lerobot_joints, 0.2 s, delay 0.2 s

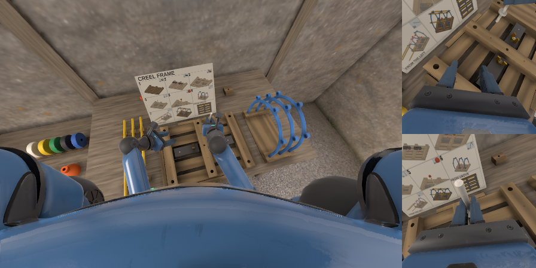R joints -33 -11 124 -26 -60 -147, 498 -43 142, 85 10 -52, 8 -99 -7, 12. L joints 17 -18 130 40 -88 124, 413 165 104, 49 -52 -69, -73 -69 0, 52. Torso joints 628. Base. Head 0 63. Camera 93 0 774, 45 0 -89, 0 -100 0
{"right_j1.pos": -33.2, "right_j2.pos": -11.2, "right_j3.pos": 124.1, "right_j4.pos": -26.1, "right_j5.pos": -59.6, "right_j6.pos": -146.7, "right_grip.pos": 13, "left_j1.pos": 16.5, "left_j2.pos": -18.0, "left_j3.pos": 129.8, "left_j4.pos": 40.1, "left_j5.pos": -87.5, "left_j6.pos": 124.2, "left_grip.pos": 55, "t1.pos": 627.8, "forward.pos": 0.0, "left.pos": 0.0, "turn_left.pos": 0.0, "pan.pos": 0.1, "tilt.pos": 63.0}

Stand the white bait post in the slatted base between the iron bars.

{"right_j1.pos": -45.2, "right_j2.pos": -21.3, "right_j3.pos": 130.0, "right_j4.pos": -29.5, "right_j5.pos": -61.0, "right_j6.pos": -145.0, "right_grip.pos": 0, "left_j1.pos": 16.6, "left_j2.pos": -17.9, "left_j3.pos": 129.7, "left_j4.pos": 40.1, "left_j5.pos": -87.5, "left_j6.pos": 124.2, "left_grip.pos": 55, "t1.pos": 627.8, "forward.pos": 0.2, "left.pos": -0.1, "turn_left.pos": 0.0, "pan.pos": 0.0, "tilt.pos": 63.0}
